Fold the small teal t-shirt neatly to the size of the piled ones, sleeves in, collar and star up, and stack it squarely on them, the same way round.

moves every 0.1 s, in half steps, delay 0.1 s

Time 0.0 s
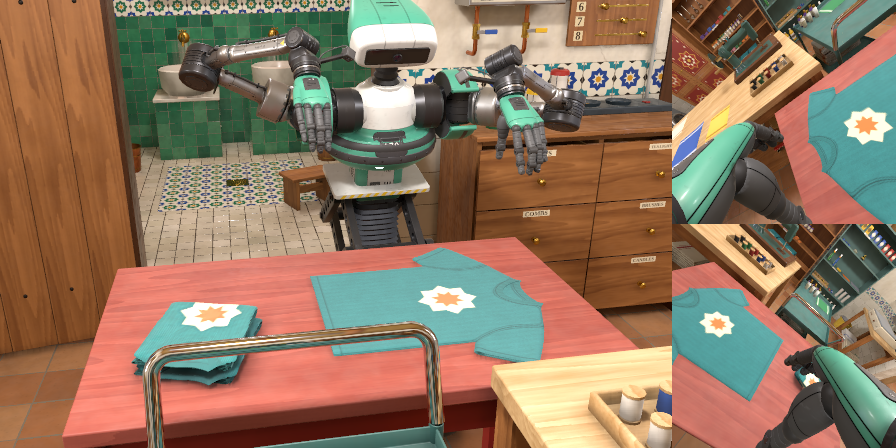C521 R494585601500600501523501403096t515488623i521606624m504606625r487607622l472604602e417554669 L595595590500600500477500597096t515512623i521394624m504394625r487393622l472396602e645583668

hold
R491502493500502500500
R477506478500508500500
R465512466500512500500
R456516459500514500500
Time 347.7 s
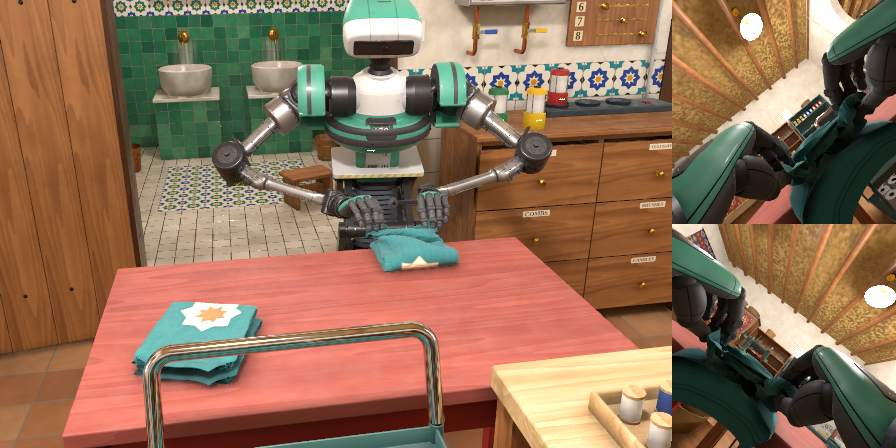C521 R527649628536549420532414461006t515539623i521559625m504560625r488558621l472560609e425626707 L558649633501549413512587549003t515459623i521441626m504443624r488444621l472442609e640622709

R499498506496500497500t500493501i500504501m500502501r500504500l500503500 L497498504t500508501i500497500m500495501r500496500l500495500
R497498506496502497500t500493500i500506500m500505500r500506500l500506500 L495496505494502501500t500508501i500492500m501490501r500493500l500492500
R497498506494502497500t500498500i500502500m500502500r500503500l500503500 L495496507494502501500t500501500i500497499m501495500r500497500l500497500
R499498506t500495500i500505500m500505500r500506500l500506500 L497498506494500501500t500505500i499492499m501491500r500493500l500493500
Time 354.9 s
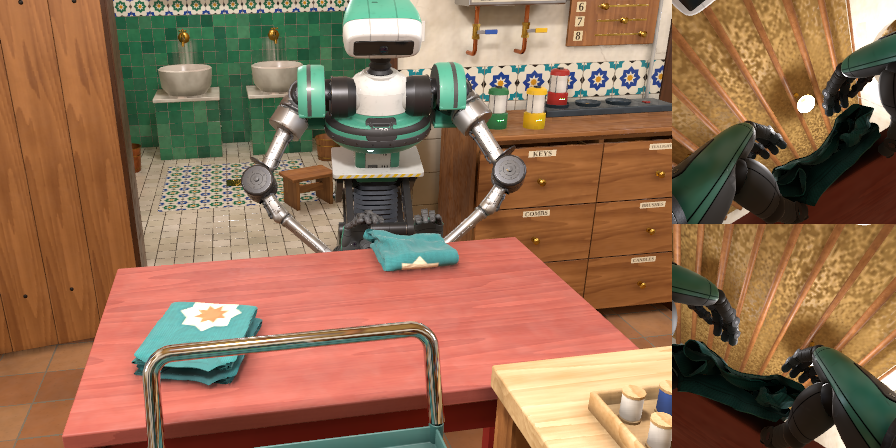C521 R527656631543483411505402521074t515502624i521592625m504591625r487590622l472593608e445642703 L555657636492483402512598482074t515498625i521410626m504410625r488410622l472405607e623636705

R500498498502500500500t501515500i500490500m500497500r500495500l500494501 Lt500496500i500504500m500504500l500504501
Rt500504500i500497500m500495500l500498500 L502496498i500504500m500505500r500505500l500504501
R500498500t500502500i500496500r500497500l499500499 L500494498t500496500i500504500l500504500
R500496500t500501500i500496500m500495500r500495500l499502499 L500494498t499496500i500504500m500505500r500505500l500501499
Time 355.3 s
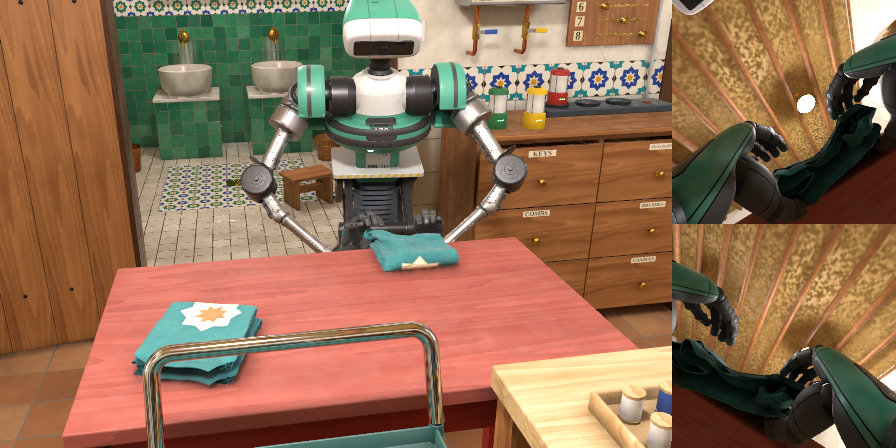C521 R527656631543484411505402520059t515511624i521584625m504586625r487585622l473584611e444641703 L556656636492483402512598482063t516494625i521415626m504416625r488416622l473415610e624636705

R500496498i500496500m500495500r500496500l499502499 L502494498i500504500l500499499
Rt500503500i500498500m500499500r500495500l499500498 L502494498502500500500t500496500
Rt500512499i500494500m500497500r500495500l499496498 Lt500496500l499497498e501492494
Rt500502500i500498500m500499500r500498500l499503498 Lt500499500i500501500m500501500r500503500l499499498
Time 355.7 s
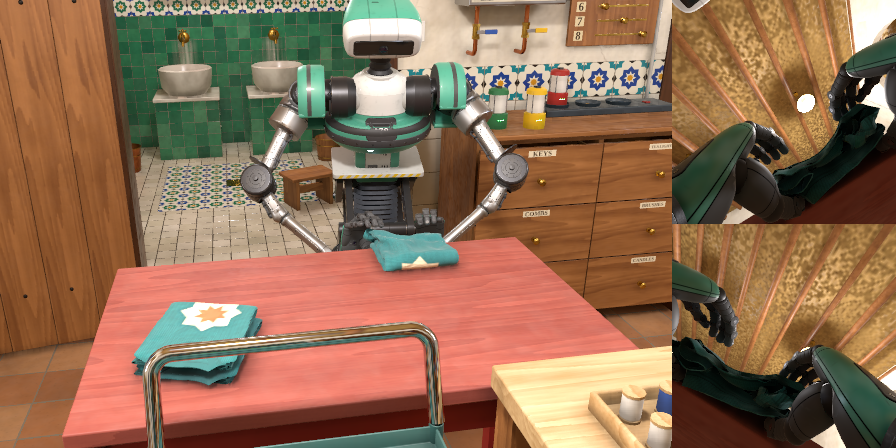C521 R527655631543484411505402520050t515516624i521579625m504582625r487579622l473581610e444641703 L556655636492484402512598483055t515489625i521419626m504419625r488419622l474418611e625635704

Rt500498500i500501500m500498500r500502500l500502499 Lt500492499i500506499m500504499r500507500l499504498
Lt501485498i500510499m500506499l499507498
Lt500499500i500499500m500499500r500497500l499498499
hold
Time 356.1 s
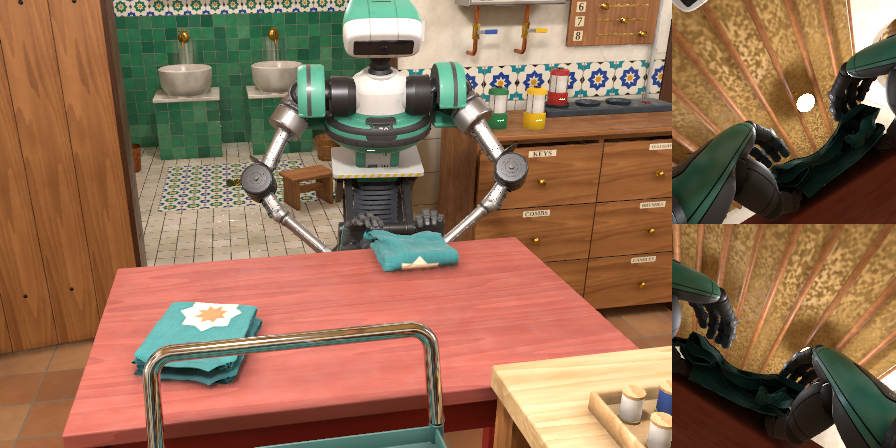C521 R527655631543484411505402520051t515514624i521580625m504581625r487580622l473583609e444641703 L556655635492484402512598483040t516479624i521426625m504423625r488424622l472422609e624634704

Rt500499500
hold
hold
Rt500501500i500499500r500499500l500499500 Lt500499500r500501500l500502500
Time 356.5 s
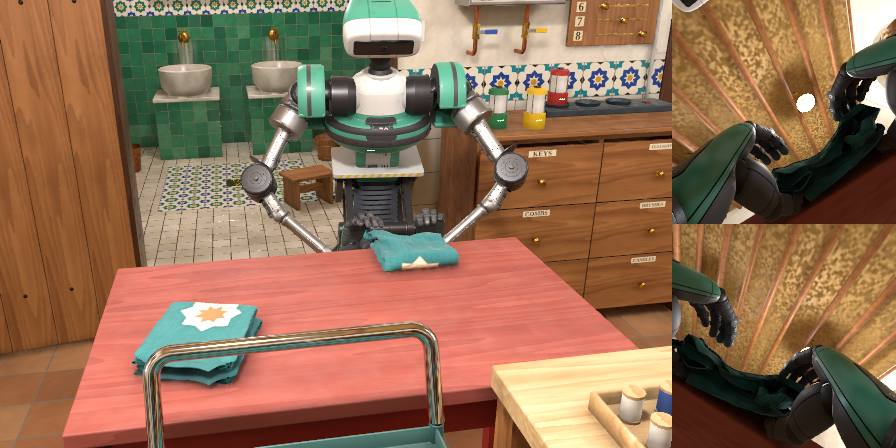C521 R527655631543484411505402520052t515514624i521580625m504581625r487581622l473583609e444641703 L556655636492484402512598483051t515486624i521420625m504420625r488419622l472417609e624634704

R500498498502500500500t500503500m500499500r500495500l500495500 L500500500502500500500t500498500i500501500r500505500l500505500
R500498498504500501500t500509499i500495499m500497499l500495500 L500498498504500501500t500491499i500504500m500502500r500506500l500506500
R500498498506500501500t500504500i500496500m500495500r500497500l500497500 L500498498504500501500t500496500m500505500r500504500l500503500
R498500500506500501500t500507499i500496500m500497500r500497500l500497500 L500498498504500501500t500493499i500504500m500503500r500503500l500503500
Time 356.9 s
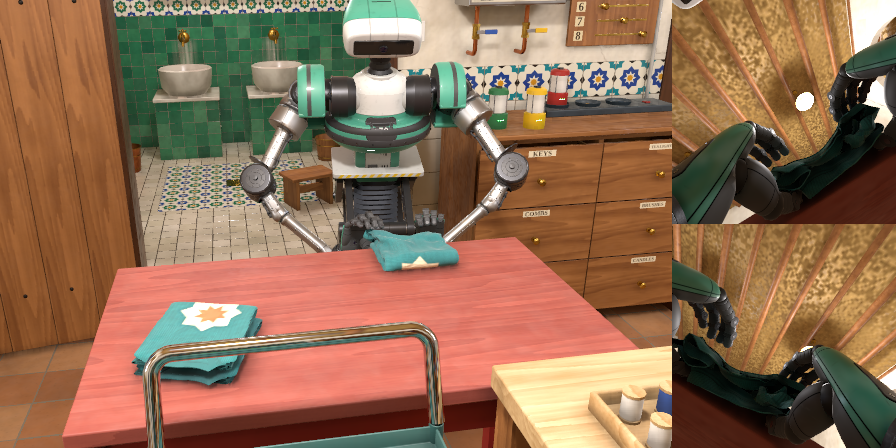C521 R527655630543486411505402518043t515520624i521576625m504578625r487576622l473578609e443641703 L556655635492486401512598485043t515480624i521423625m504422625r488424622l472423609e625634704

R498500498506500501500t500500501i500499500 L500500498506500501500t500500501r500502500
R500500498506500501500t500503500i500496500m500495500r500495500l500496500 L500498498506500501500t500497500i500505500m500505500r500504500l500504500
R500498498506500501500i500496500l500497500 L500498498506500501500i500505500
Rt500504500m500495500r500495500l500495500 L501498496506500501500t500495500i500505500m500505500r500505500l500505500
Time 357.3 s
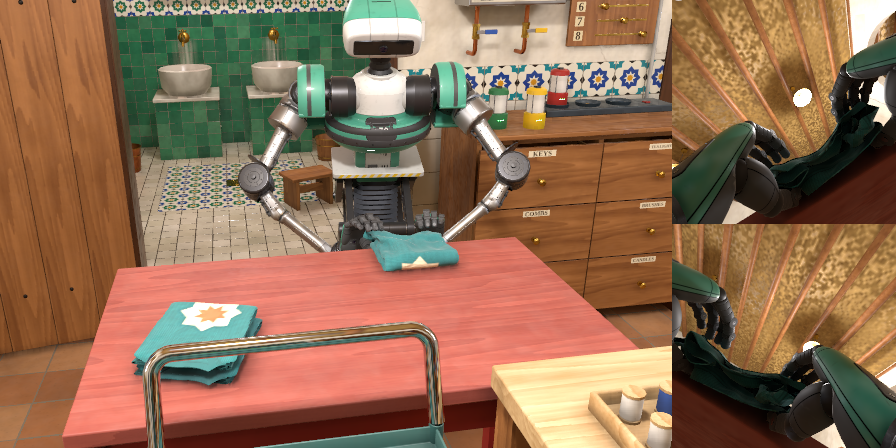C521 R527655630543490410506401514036t515522624i521573625m504573625r487571622l473574609e442640703 L556655635492490401511599489036t515478624i521428625m504427625r488428622l472426609e626634704

R500498498504500501500t500504500i500496500m500495500 L501498496506500501500i500504500m500505500
R500500498506500503500t500506499m500498500r500496500l500496500 Lt500494499m500502500r500505500l500505500
R500498498506500503500t501517495i500491498m500495498r500496500l500496500 L500498498504500503500t501485496i500508498m500504499r500505500l500505500
R498498498506500501500t502527490i500485496m500492497r500496500l500496500 L500500498506500503500i500508498m500504499r500505500l500505500
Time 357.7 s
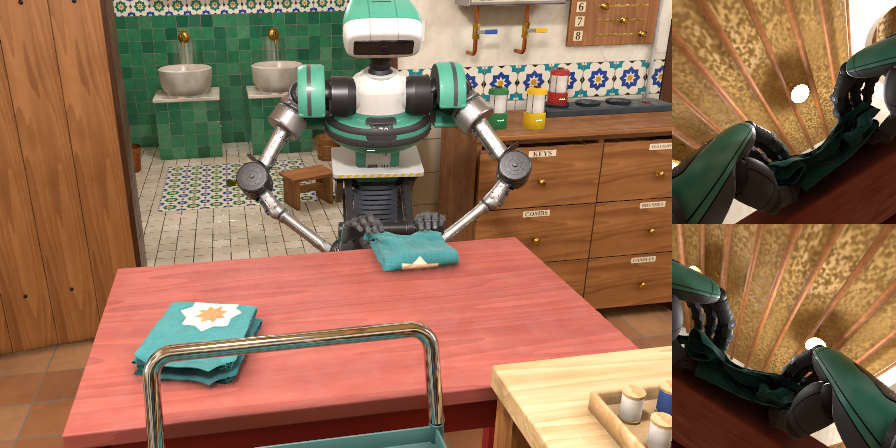C521 R527655629543493410507401511027t515527624i521569625m504569625r488567622l472570609e441640704 L556655634492493401511599492026t515473624i521432625m504431625r488433622l472431609e627633705

R498498498506500501500t503525491i499486496m500492498 L500500498506500501500
R500498500506500501500t502516494i499490497m500494499r500497500l500497500 L500498498506500501500t500495499i500504500m500503500r500502500l500502500
R500498500t502514495i499489497m500495499r500497500l500497500 L500498498506500501500t500495499r500502500l500502500
R500500498504500501500t502515494i500488497m500494499r500496500l500496500 Lt500494499i500504500m500503500r500502500
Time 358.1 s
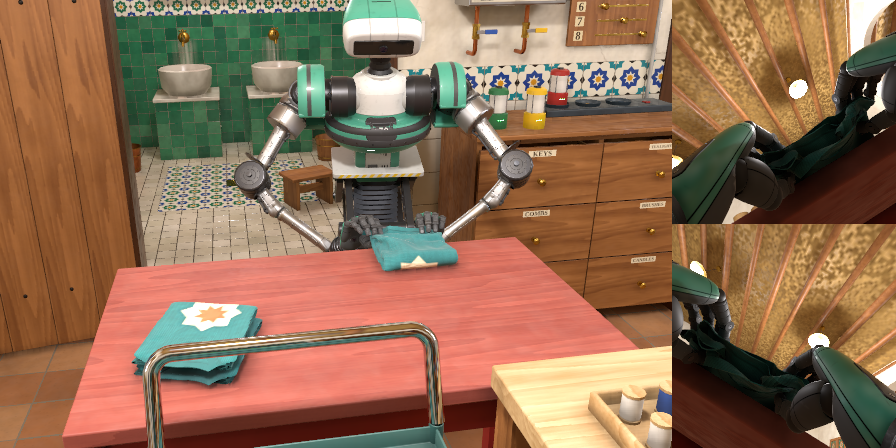C521 R527655629543497410508401507005t516542620i520562624m504563623r488563622l472565609e440639704 L556655634492497400509600497010t516462621i521439624m504435624r488437622l472435609e627633705

Rt502516493i500487496l500497500 L502500500502500500500t501493498i500505498m500504499r500503500l501503500
Rt502517493i500486496m500493499r500497500l500497500 Lt501493498i500506498m500504499r500503500
Rm500493498r500497500l500497500 Lt501492497i500507498m500504499r500503500l500503500
Rt502518492i499485495 L500498500t501491497
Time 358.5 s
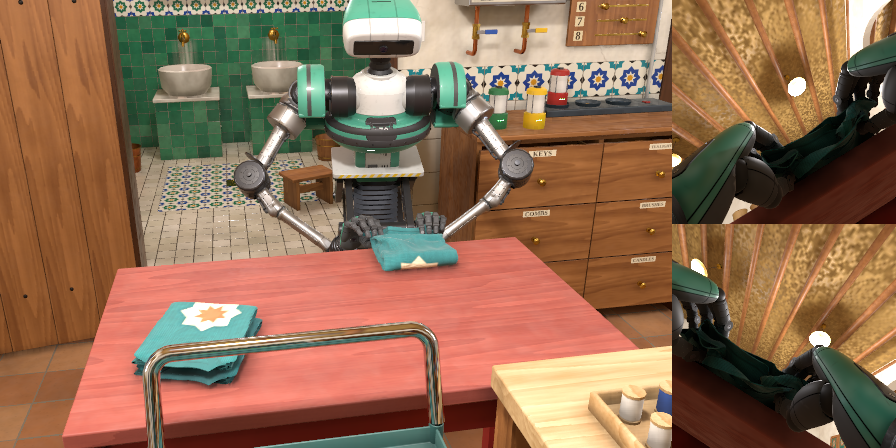C521 R527655629543499410508400505004t516542621i521561625m504561625r488559622l472561609e439639704 L556655634492499400509600498006t516461622i521440624m504439624r488441622l473439609e628633705

Rt502519491i499484495m501492497r500497500l500497500 Lt501490496i500507498
Lt501489496i499508497m500503499r500501500l500501500
Rt502520491 Lt501488496
Ri500484494m500492497 Li499509497r500501500
Rt502521490r500499500l500499500 Lt501487495i500510497m500504499r500501500l500501500
Ri499483494m500491497 Lt501486495r500502500
Lt501485494i500511497m500505499l500501500
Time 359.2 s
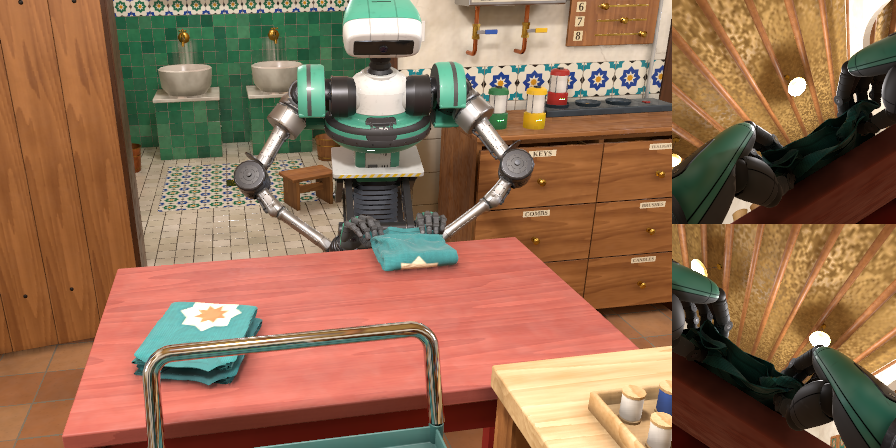C521 R527655629543499410508400505004t516542621i522561625m504560625r488555622l472557609e439639704 L556655634492499400509600498005t516460622i521440625m504440624r488443622l472441609e628632705

Rt502522490 Lt501484494i500512497l500501500
Rr500499500l500499500 Lt501484493i499513496m500505498l500501500
Ri499482493m501491496 Lt501482492i499513495m501506498r500502500l500502500
Rt502523489m501490496r500499500 Lt501481492i499514495
Lt502480492
Lt502479491i500515495m500506498
Rl500499500 Lt502479490m500507497r500502499l500501500
Lt502478490i499516494m500508497
Lt501477490i498517494l500501500
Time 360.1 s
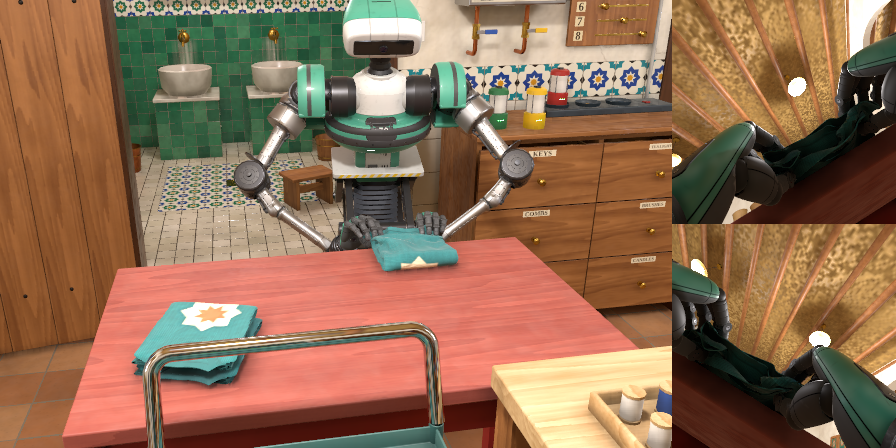C521 R527655629543499410508400505004t516542622i520561625m504560625r488554622l472555609e439639704 L556655634492499400509600498004t517460623i522441626m504441625r487446622l472444609e628632705

Lt501476489i498517493
Lt502475488i499518493m500508497l500501500
Lt502474488m500509497r500502500
hold
Lt502473487i498519492m501509496l500501500
Lr500502500
Ll500501500
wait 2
R500494500506502501500 L500494500506500501500
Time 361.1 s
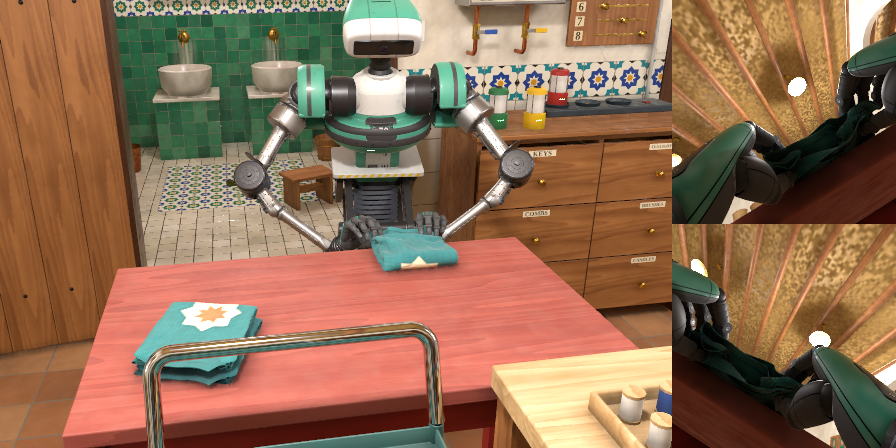C521 R527655629543499410508400505004t516542622i520561625m504560625r488554622l472555609e439639704 L556655634492499400509600498004t518460623i523441626m504442626r487448622l472446609e628632705

R500486500510502502500 L500488500510500502500
R500482500512500502500r500499500 L500482498512500502500
R500484500514500502500 L500482498514502502500m500509496
R500484498514500502500 L500482498514502502500
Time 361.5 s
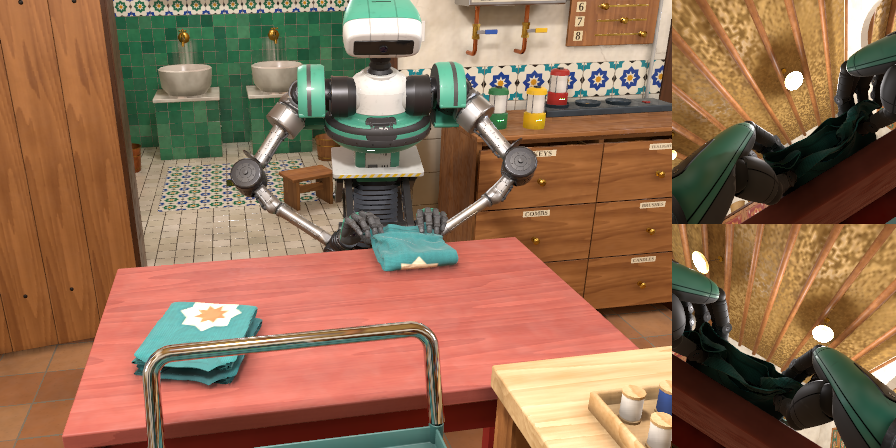C521 R527653629542505410509400499004t516541622i520561625m504560625r488553622l472555609e437638705 L556653633492506400508600505004t518460623i523441626m504442625r487448622l472446609e630631706

R500482498514502502500 L500482498514500502500
R500478498516502502500 L503480496514500502500
R500478498516500502500 L503478496516502502500
R501478496516500502500 L503478496518502503500
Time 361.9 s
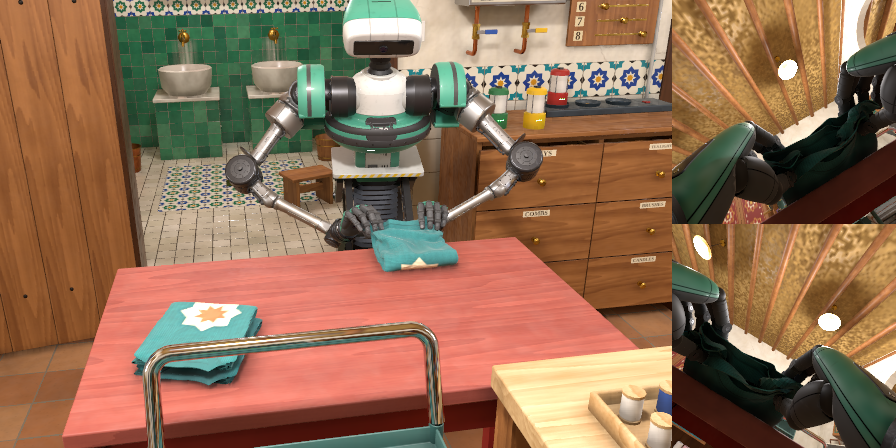C521 R527649628541517411511402486004t516541622i520560625m504560625r488553622l472555609e432635707 L556649633490517402506598517004t518460623i523441626m504442625r487448622l472446609e635627707

R501478496518502503500t503524489 L501478496517500505500
R501476496517502505500 L501476496517500505500
R501476496517500505500 L501476496518502503500
R503474494520500503500i500482493 L501474494520502503500e516476499
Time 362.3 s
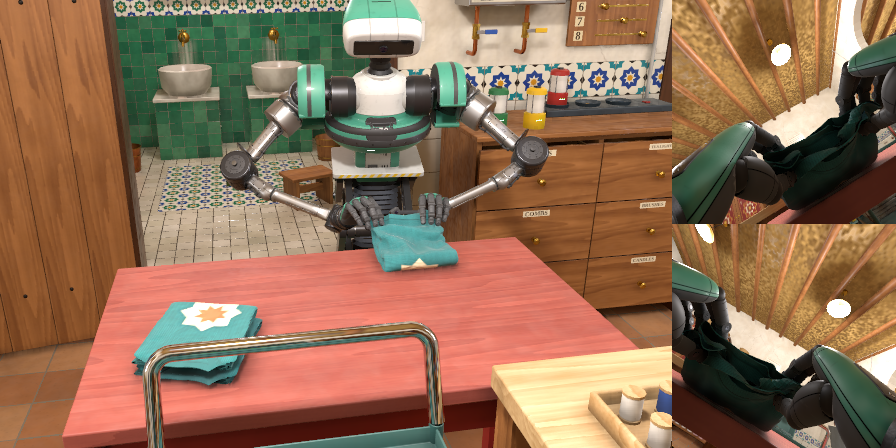C521 R527645627540529413513404474004t516541623i520560625m504559625r488553622l472555609e429632707 L557645632489530405504595529004t517461623i523442626m504442625r487448622l472446609e639623708

R501474494520500503500 L503474492520500503500e515476496
R501474492520500503500 L502474490520500503500
R502472490520500503500m500490496 L504472488520500503500
R504470488522500503500 L502472488522500503500
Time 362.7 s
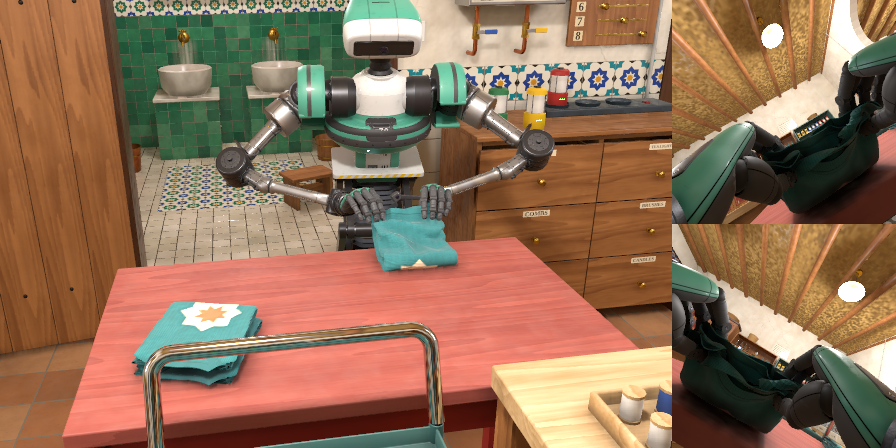C521 R527640625539543418515410460004t516541623i522560625m504559625r488553622l472555609e427629707 L557640630488543410502590543004t517461623i523442626m504442625r487448622l472446609e642619708

R502470488522500503500t503525488l500499500 L504472488522500503500
R502472486522500503500m501490496r500499500 L502472488521500505500
R502472486522500503500i498482493e496468475 L502470486521500505500
R502470486524500504500 L502470486524500504500
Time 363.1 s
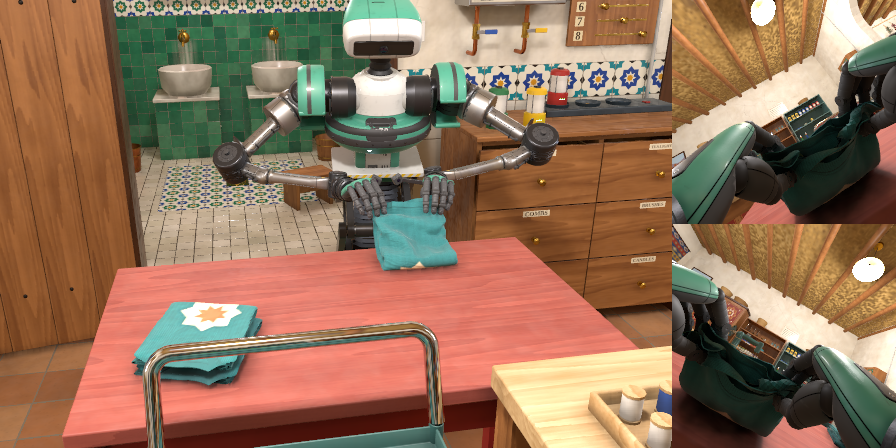C521 R528635623538556426517417446004t516540623i521559625m503559625r488552622l472554609e426624703 L557635627487556418499582557004t517461623i523442626m504442625r487448622l472446609e644614708

R502470486523500506500 L502470484522500503500
R504470486523500506500 L502472486522500503500
R502470484524500504500t503526487 L504470486524500504500
R502472486524500504500 L502470486524500504500
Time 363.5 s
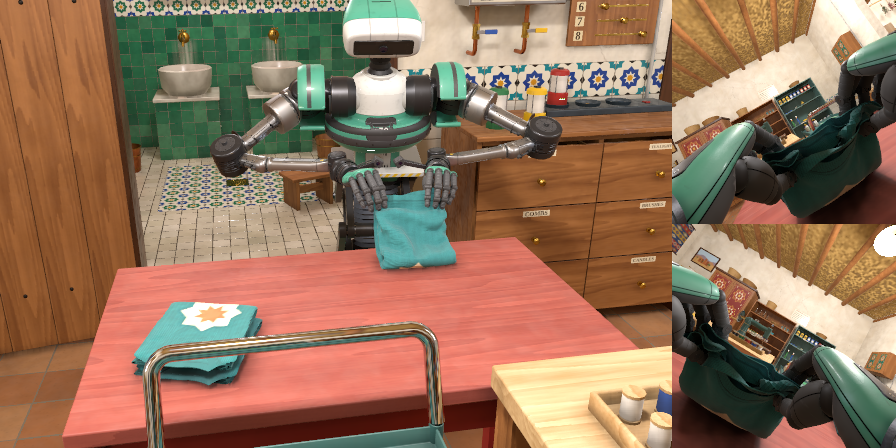C521 R528630620536567435519426435004t515540623i520559625m503558625r488552622l472554609e426619698 L558630625486567427498574567004t517461623i523442626m504442625r487448622l472446609e645610706

R502472486522500503500 L502470486524500504500
R504472486522500503500 L502472486524500504500e500464484
R502472486524500504500 L504472486524500504500i497518493e500466486
R502472486524502504500 L504472484522500503500e500470488
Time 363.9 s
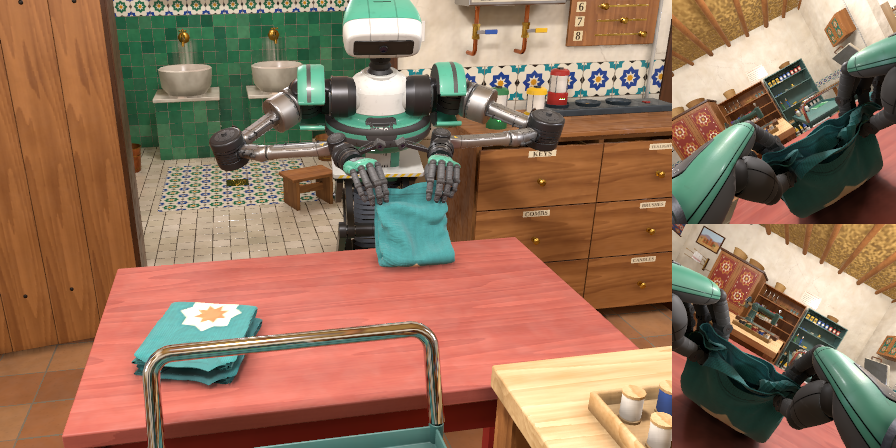C521 R529624617534578448521440423004t515540623i520559625m503558625r488552622l472554609e427611691 L558624622483579441496560580004t517461624i523442626m504443625r487448622l472446609e645602703

R502472486524502504500 L502472486522502503500t502471486
R504474486522500503500 L502472486522502503500l501501500
R502474488522500503500 L502474488522500503500m500509496
R502472488522500503500 L502474486522500503500i497518492
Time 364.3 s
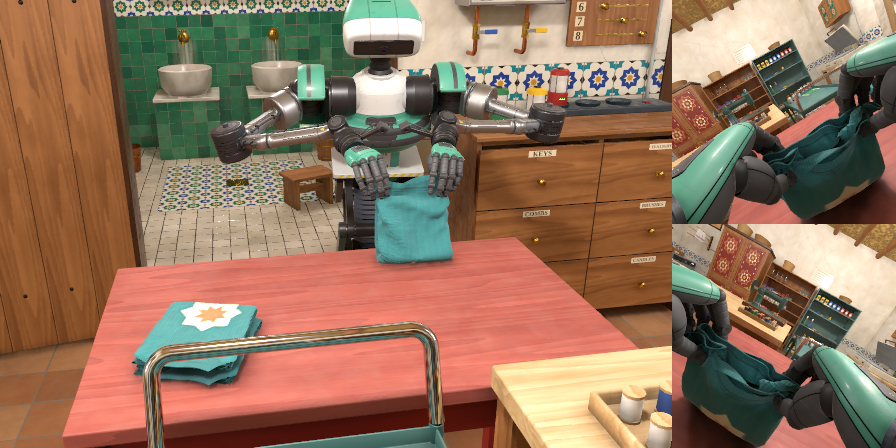C521 R529620615532586460522452415004t515540623i520559625m503558625r488552622l472554609e429607687 L559620620481586452496548588004t517461624i523442626m504443625r487448622l472447609e645599701

R502472490522500503500 L502474486522500503500
R502474490522500503500 L502472488521502505500
R499474492520502503500 L500472490519502505500
R497474491520504503500e515472482 L500474488520502503500
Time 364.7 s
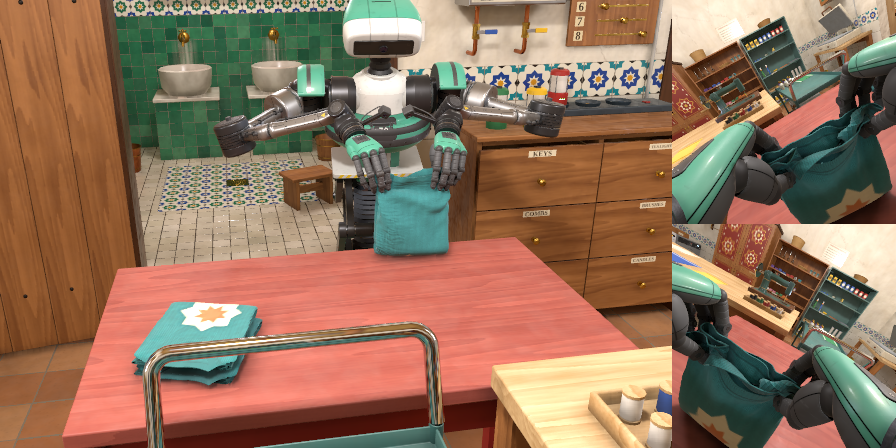C521 R529614613530592475522468408004t515540623i520559625m503558625r488552622l472554609e434600682 L559614617478592467495532595004t515461624i519442625m503443625r487448622l473447609e642594697

R497474493518504503500 L498474488518502501500
R495474493518504503500 L496476487518504501500i501519493
R495476493518504503500 L496476489518504503500
R495474493516504502500 L496474489516504502500
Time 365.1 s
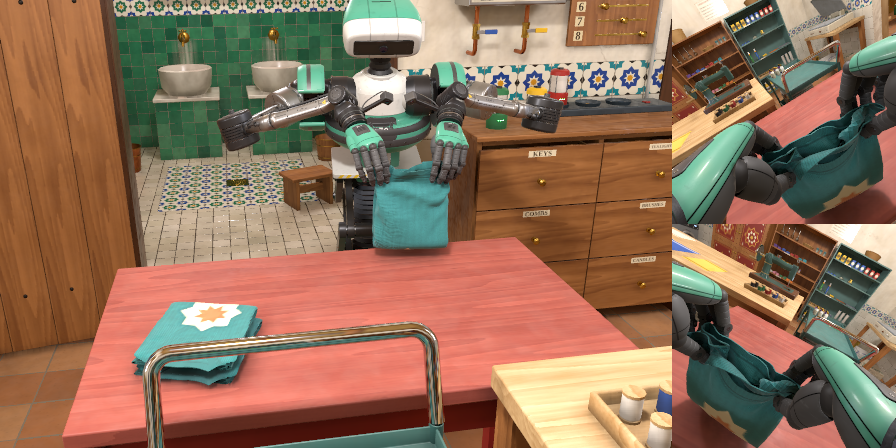C521 R528610612528595485520479404004t515540623i520559625m503558625r488552622l472554609e436596679 L558610615477595479497521598004t516462624i522443626m503443625r487448622l473447609e640591694

R495474495516504502500 L494474489516504502500r500502499
R493474495516504502500 L493474491516504502500m501509496l500501500e482478483
R492474497516504502500 L493472493514504502500
R492470499512504502500 L493472495512504502500
